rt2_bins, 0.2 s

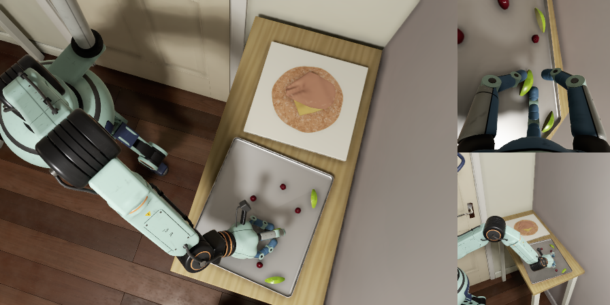R 637 71 27, 55 59 -59, 83 -40 38, 29, tips 0 -22 146, 20 12 147, -20 11 147. Base. Camera 567 -29 1036, -15 20 -97, 82 58 0

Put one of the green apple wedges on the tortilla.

0 127 128 126 128 128 128 218 128 130 128 126 127 128 130 127 128 128 128 128
